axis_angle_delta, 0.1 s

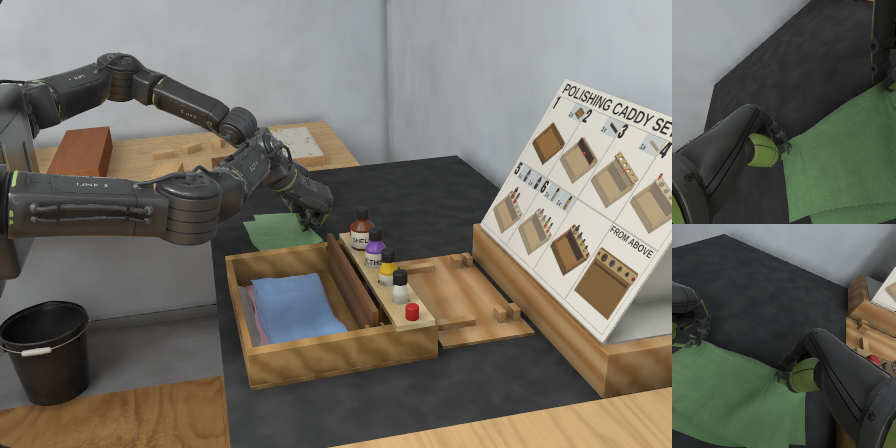R 580 168 45, -6 35 -94, 100 1 -6, 0, tips 15 39 125, 16 53 126, 6 45 63, -10 43 56, -22 42 50. L 574 329 23, 0 -5 -100, -100 -3 1, 0, tips 16 -47 122, 16 -62 124, 7 -45 63, -10 -43 56, -22 -42 51. Base. Camera 371 -1125 591, 19 90 -39, 97 -22 -5

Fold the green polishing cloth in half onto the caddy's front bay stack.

right position: -0.1 0.1 0.3; thumb: 0.1 1.4 -0.5; index: 0.2 -1.3 -0.5; middle: 0.0 0.0 0.0; ring: 0.0 0.0 0.0; little: 0.1 0.0 0.0
left position: -0.1 0.1 0.6; thumb: 0.0 -0.5 -0.2; index: 0.1 0.6 -0.2; middle: 0.0 0.0 0.0; ring: 0.0 0.0 0.0; little: 0.0 0.0 0.0
base: 0.0 0.0 0.0
